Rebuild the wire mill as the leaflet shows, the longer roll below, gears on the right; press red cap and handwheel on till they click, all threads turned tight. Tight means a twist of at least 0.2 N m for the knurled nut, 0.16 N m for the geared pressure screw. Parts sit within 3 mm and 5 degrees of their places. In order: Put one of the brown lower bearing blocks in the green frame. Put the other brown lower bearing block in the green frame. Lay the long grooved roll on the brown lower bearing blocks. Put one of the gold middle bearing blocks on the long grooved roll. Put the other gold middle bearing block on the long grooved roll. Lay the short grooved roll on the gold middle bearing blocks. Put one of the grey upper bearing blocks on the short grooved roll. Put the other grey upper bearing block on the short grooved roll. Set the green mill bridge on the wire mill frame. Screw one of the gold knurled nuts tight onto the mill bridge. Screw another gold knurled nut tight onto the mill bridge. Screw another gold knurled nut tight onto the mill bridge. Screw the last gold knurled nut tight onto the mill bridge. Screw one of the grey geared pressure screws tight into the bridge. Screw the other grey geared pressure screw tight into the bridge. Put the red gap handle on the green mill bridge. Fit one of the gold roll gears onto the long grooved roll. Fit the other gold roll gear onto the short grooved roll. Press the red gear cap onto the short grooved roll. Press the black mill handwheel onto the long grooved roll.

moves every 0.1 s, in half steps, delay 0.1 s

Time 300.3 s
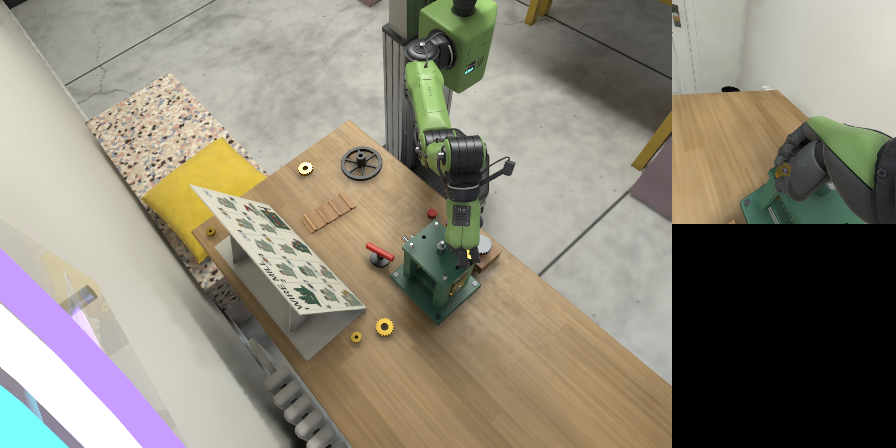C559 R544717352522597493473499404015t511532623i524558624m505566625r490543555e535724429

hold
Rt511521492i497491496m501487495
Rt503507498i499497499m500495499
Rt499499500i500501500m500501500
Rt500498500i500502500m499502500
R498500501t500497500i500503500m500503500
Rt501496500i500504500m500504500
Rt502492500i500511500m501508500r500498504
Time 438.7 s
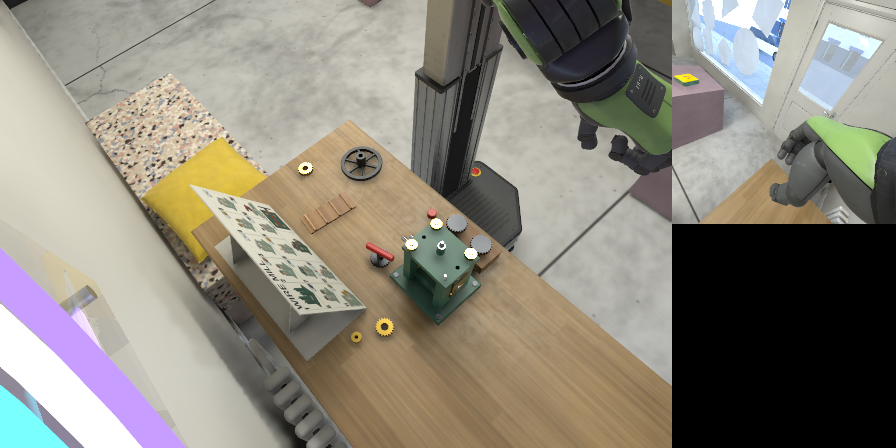C559 R565603324510598519588500453036t515521624i523572625m506572626r490541566e536581394

B574500501
B573500501
B572500501
B571500501
B569500501
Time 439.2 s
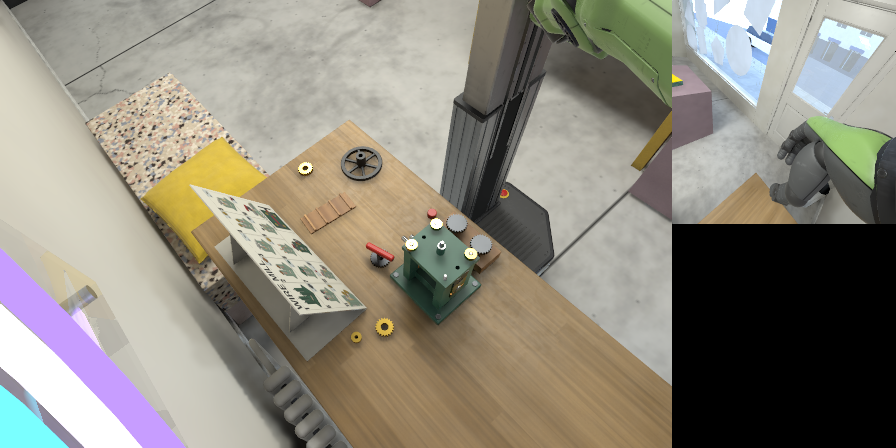C559 R591603294510598519589500454036t515521624i523572625m506572626r490541566e561581363

B566500501
B562500501
B557500500
B552500500
B547500500
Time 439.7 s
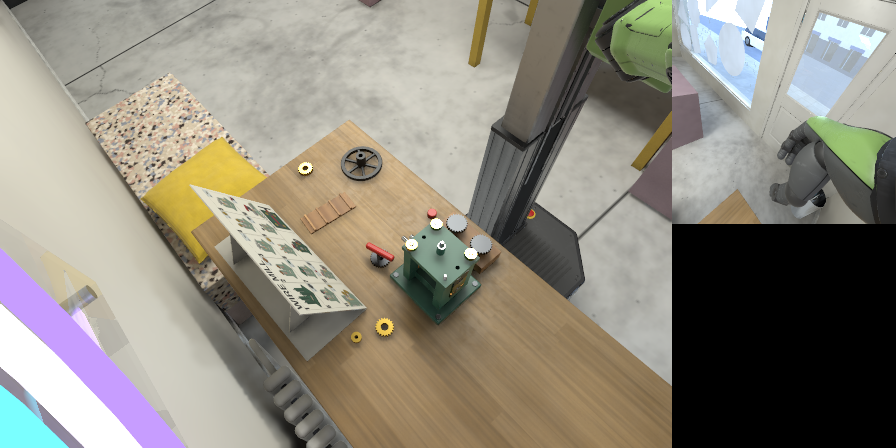C559 R612603267510598519589500454036t515521624i523572625m506572626r490541566e583581336

B541500501
B535500501
B528500501
B521500500
B513500500
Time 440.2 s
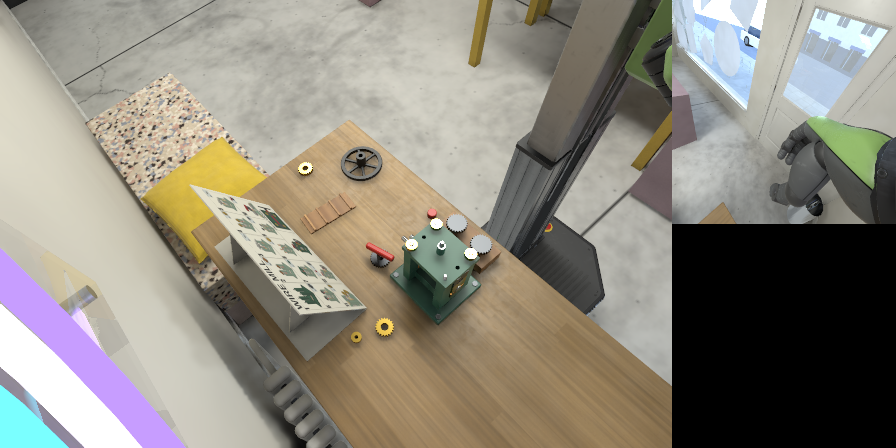C559 R625603252510598519589500454036t515521624i523572625m506572626r490541566e597581320

B506500500
hold
hold
hold
hold
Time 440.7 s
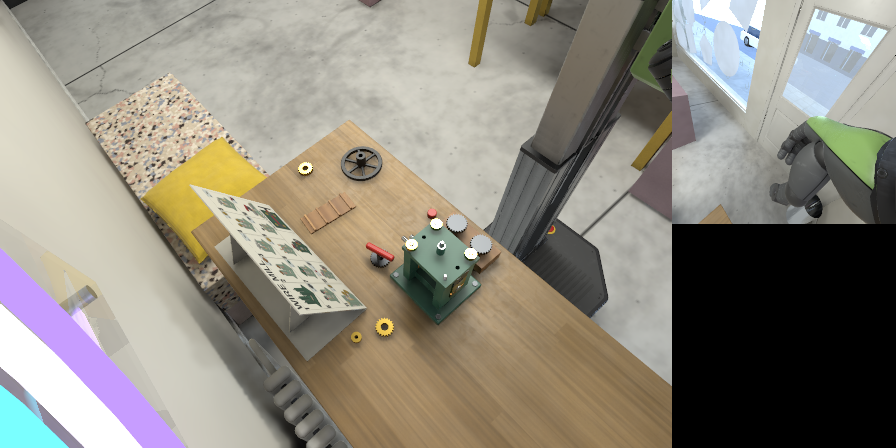C559 R626602251510598519589500454036t515521624i523572625m506572626r490541566e599581317

hold
hold
hold
R484518500503500498500t500498501i500502500m500502500
R465538499510500497500
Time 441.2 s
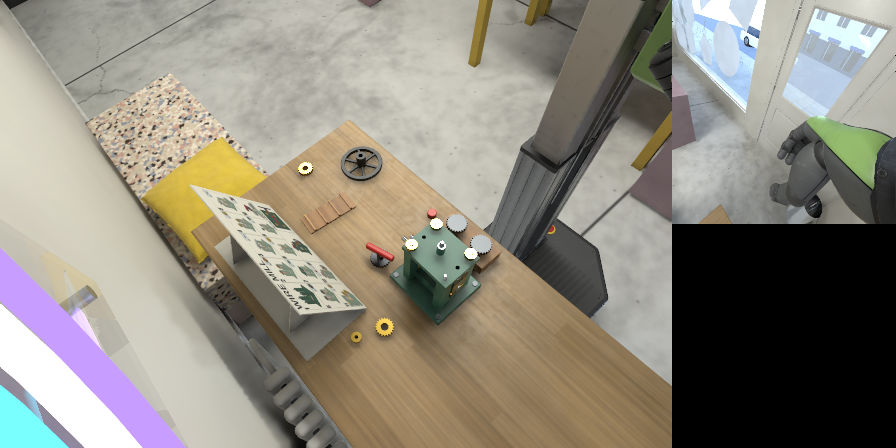C559 R626603251510598519589500454036t515521624i523572625m506572626r490541566e599581317

R442562499518500494500t500498500i500502500
R427578501521502492500
R419586503520502491500
R420586509518502492500
R422584513518504492500
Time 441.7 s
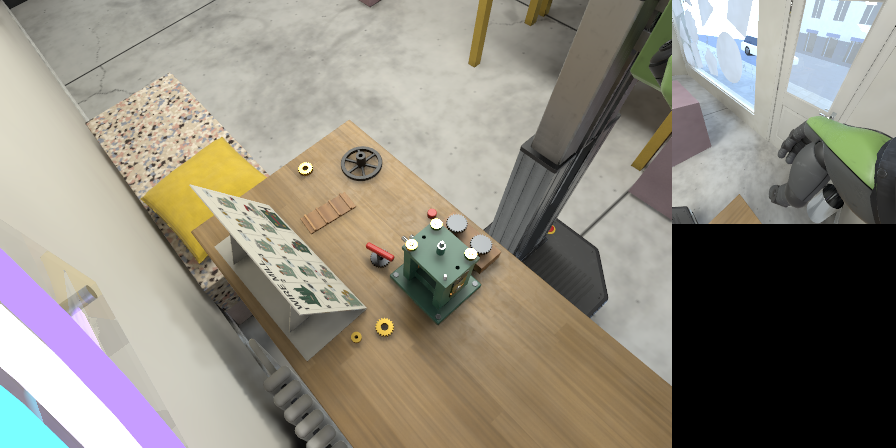C559 R609622252517592534588501453040t515519624i524574625m506574626r490541566e590592314

R422584517517506493500
R422584517515508494500
R422586517510508494500
R421584520509510495500
R421584523508512498500
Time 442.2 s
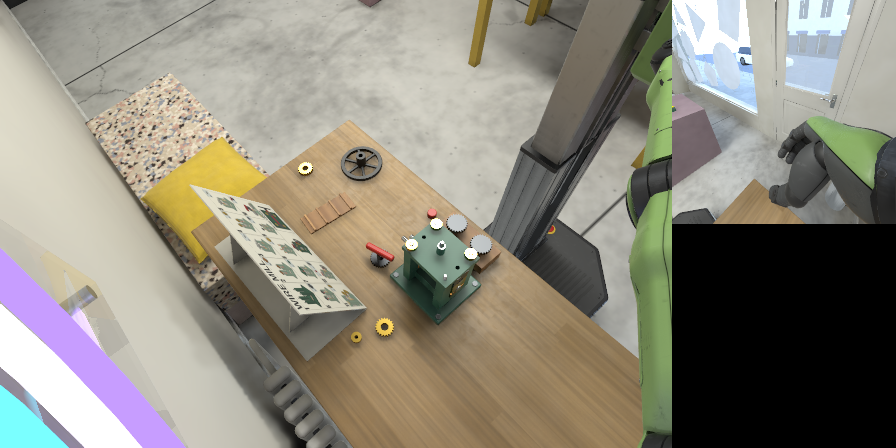C559 R588644257526586544585501447040t515519624i524574625m506574626r490541566e578608313

R422582525506514499500
R425582525504514500500
R424582528504516502500
R422580529502516503500
R421578532500518504500
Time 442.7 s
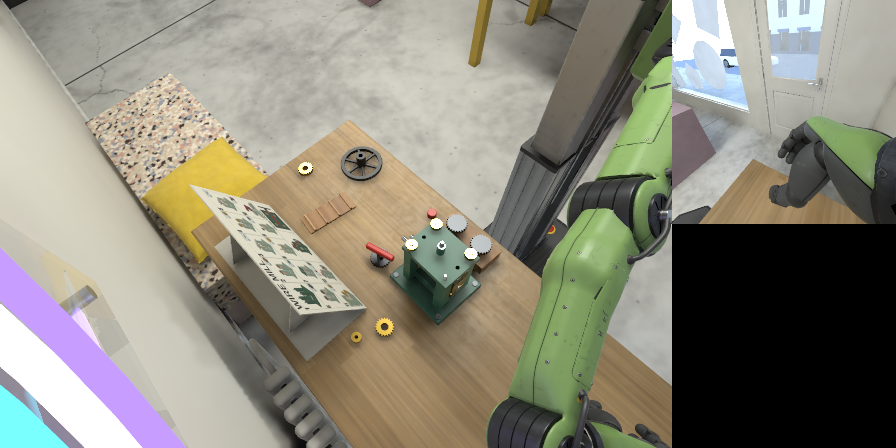C559 R567667264533583545577504436040t515519624i524574625m506574626r490541566e568623316

R422578534500518507500
R424576537501518509500
R424576540499518510500
R424574540498518513500
R423572542496520514500
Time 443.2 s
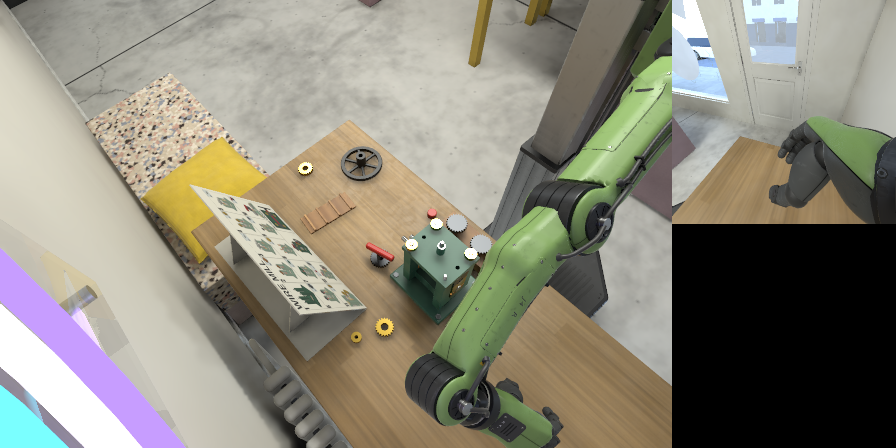C559 R546688274535586538564508424040t515519624i524574625m506574626r490541566e559634324

R424572544496520514500
R423572547497520515500
R423570547497520518500
R424570549495520519500
R424570549493520520500
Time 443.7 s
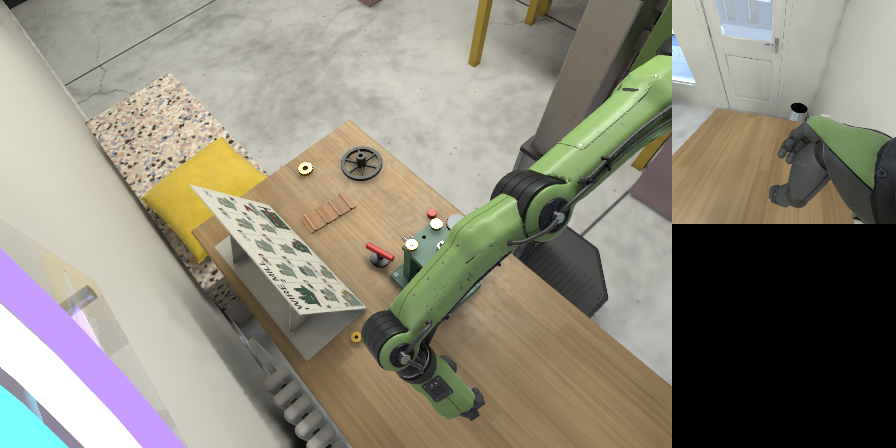C559 R526707286529591529547513413040t515519624i524574625m506574626r490541566e551643334

R425568550493520520500
R425568550492522523500
R422568550492522526500
R423568551493522527500
R426566552493524527500
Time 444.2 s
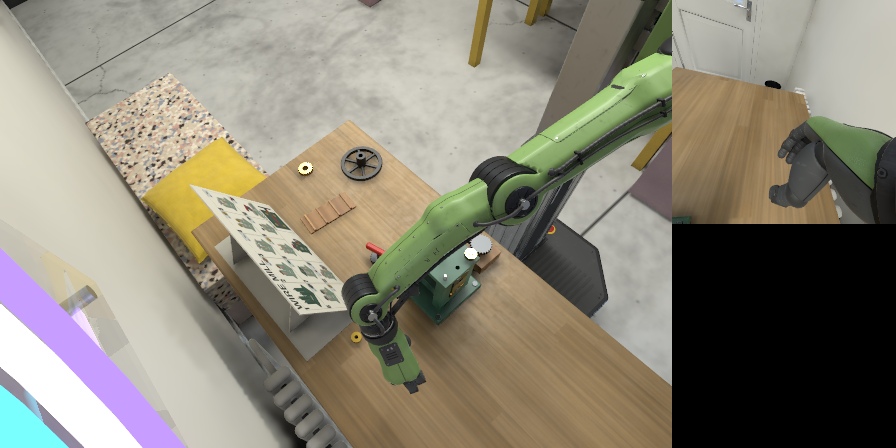C559 R505726299514597519526515405040t515519624i523574625m506574626r490541566e546650346

R426566552492524530500
R425564555493524532500
R428564560496524533500
R434560561497524532500
R450546550498518524500
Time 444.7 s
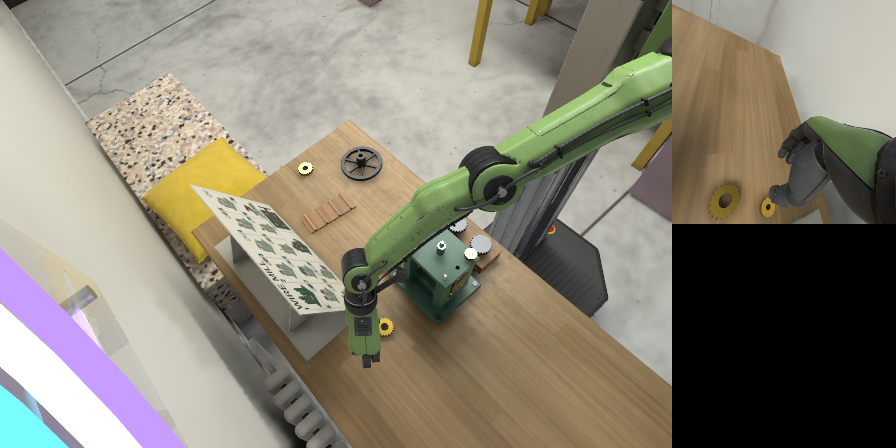C559 R485744315491599513500513401040t515519624i523574625m506574626r490541566e543658358

R469530534498512517500
R484514516501506509500
R496504505
hold
R500500500500500500500
hold
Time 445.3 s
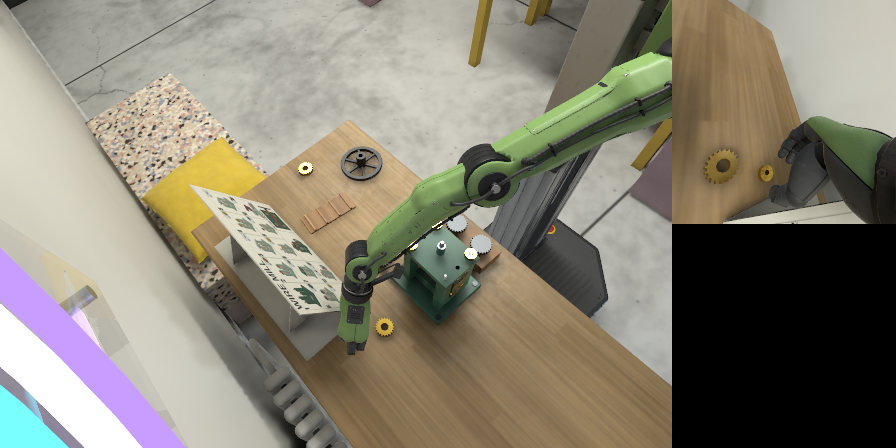C559 R478749321481597514491512401040t515519624i523574625m506574626r490541566e544662363

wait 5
R502498499
R501498497
hold
hold
hold
R499504498500508500500t500503500i500498500m500498499
R500508496501516502500t501508499i500496499m500495498r500500498
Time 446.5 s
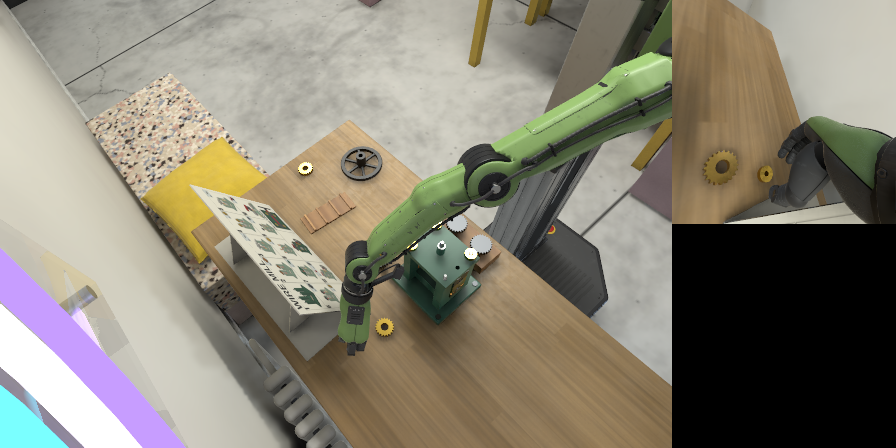C559 R478749321482597514491512401040t515519624i523574625m506574626r490541566e544662362

R500512496501522502500t500503500i500499500m500498500r500499500
R501514495499524503500t500499500m500501500r500500501
R503514498499524505500m500502501r500500501
R504512500499526505500
R505512501496526505500
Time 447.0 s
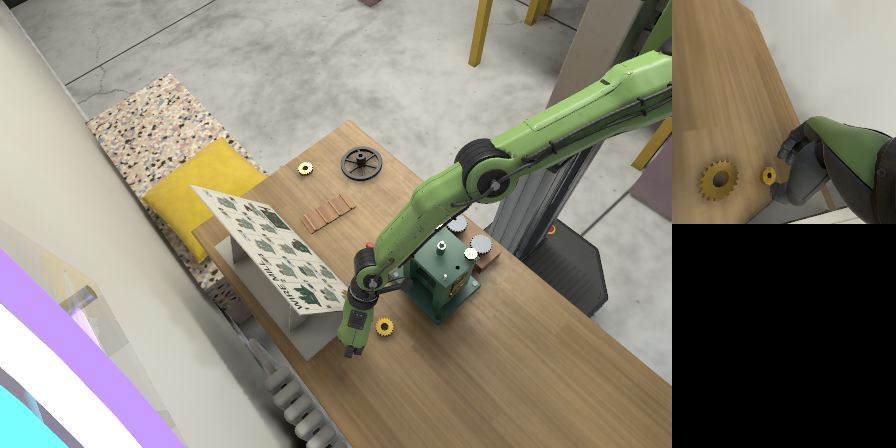C559 R479752320482597517472511405036t515522624i523573625m506572625r490540566e542659363

R505512501494524506500
R503514501492524507500
R501516502491524508500
R499520503491512505500
R498524504495500503500
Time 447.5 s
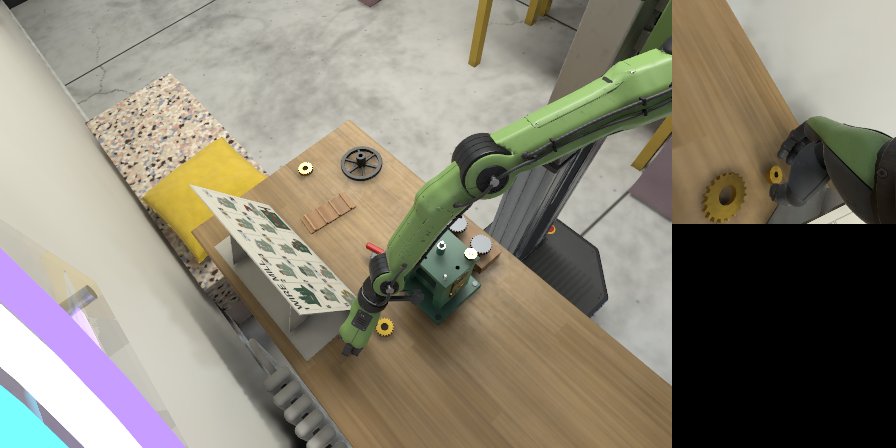C559 R479756320481597516450504413037t515521624i523573625m506573625r490540566e541657363

R498522504498494501500
R499514503498494501500
R501506502500496500500
R501504502
hold
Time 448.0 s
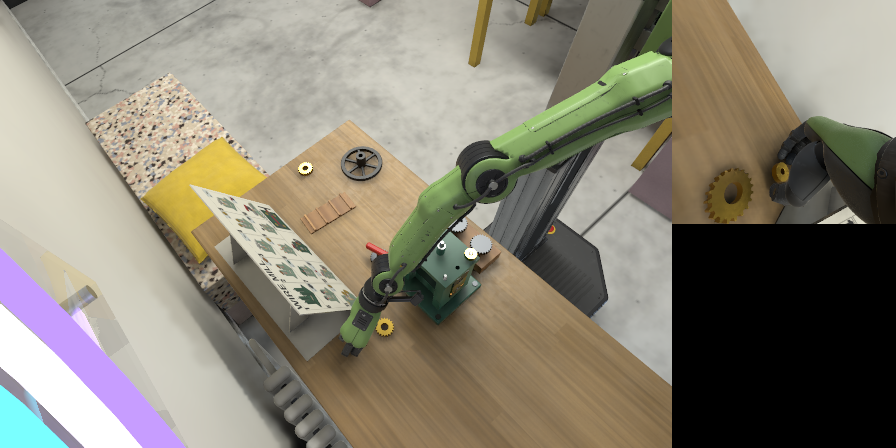C559 R479760320479597513452501412036t515521624i523572625m506573625r490540566e544664365

hold
Rt500504500i501497500m500495500
Rt500511500i501490500m500489500
Rt500504500i500498500m500498499
Rt501510498i499494499m500496498r500500497
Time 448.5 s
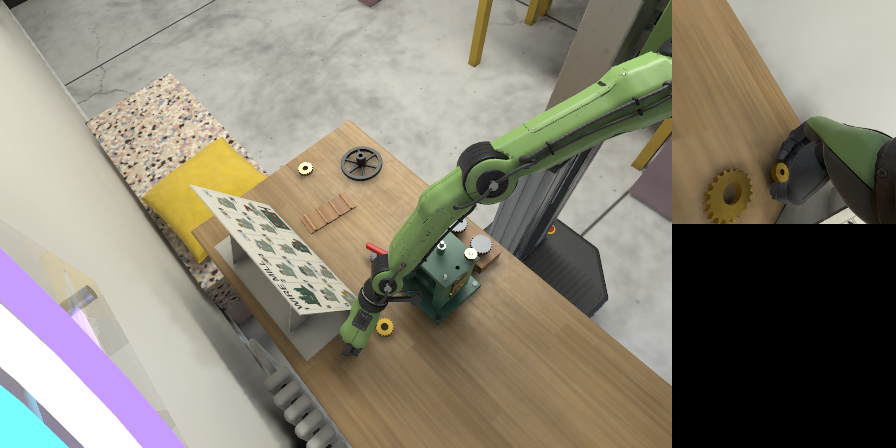C559 R478760320479597512452501412029t515525624i524570625m506568626r490540566e544664365

Rt501515496i499491498m499493497
Rt501516496i499490498r500500497
Rt501512496m500492498r500500497
Rt501512496i499491498
Rr500500497
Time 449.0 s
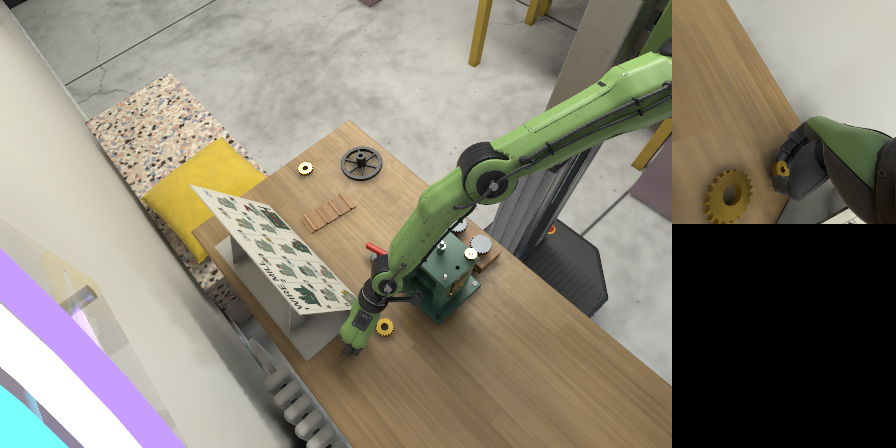C559 R478760320479597512452501412018t516532623i523566625m506564625r490540562e544664365

Rr500500497
hold
Rr500501497
hold
R502502503
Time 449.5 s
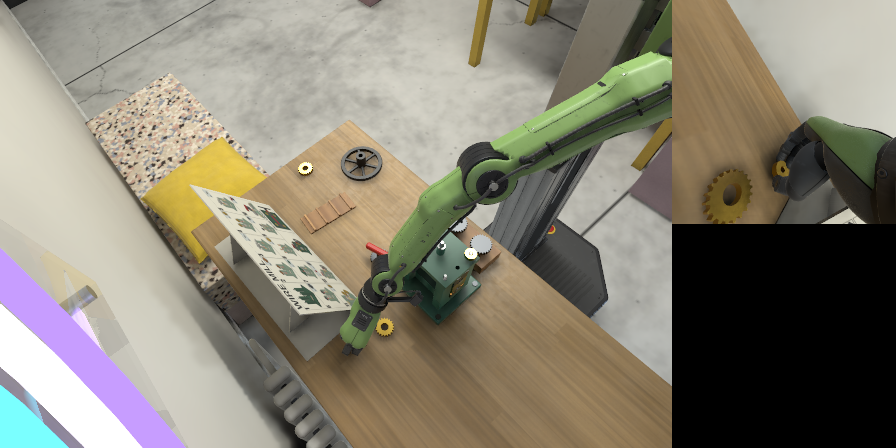C559 R478760320479597512452501412018t516532623i524565625m506564625r490541558e544664365

R503492501502504499500r500501499
R501482497502506499500
R501470495507496496500t500511497i499494498m500494498r500502499
R505466497512482493500t500509498m500495499
R505472497514468492500t500508498i499495499
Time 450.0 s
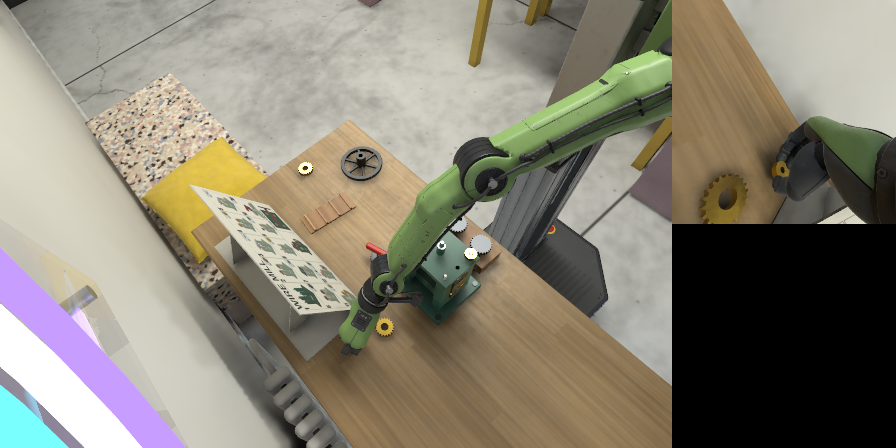C559 R479756319481597515453505412018t515531623i524565625m507564625r490543556e542657363

R503478498511458491500
R508478493506452490500t501510497m499495498
R519476489503450489500t501512496i499494498
R541474471505450488500t501514496i499493498m500494497
R564472451505450485500t501514496m500493497
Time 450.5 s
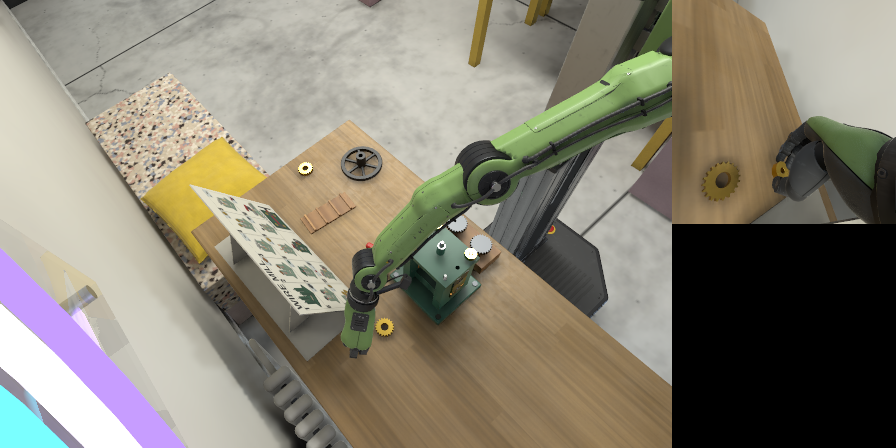C559 R481750318482597515488514402018t515531623i523565625m506564625r490544555e543660362

R580472439506452483500t501511497i499494498m500494497
R588474440506452483500t501509497i499495498m500495498
R593474441504450484500t501509498i500495499m500496499
R594472443503450485500t501511497m500495498
R596468442503452485500t501513497i499494499
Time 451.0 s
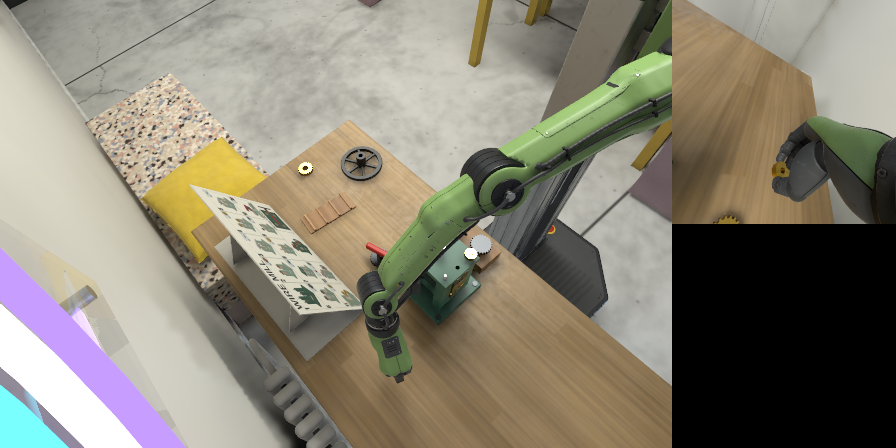C559 R502744303490599514536517408019t515531624i523565625m506564625r490544555e544653352

R596466442501452486500t501514496i499493498m500493497
R596466442497452488500t501511497i499494498m500494498
R597464444497452488500t500509497m500495498
R598462446496452489500i499495498
R599460447493454488500t501510497i499495499
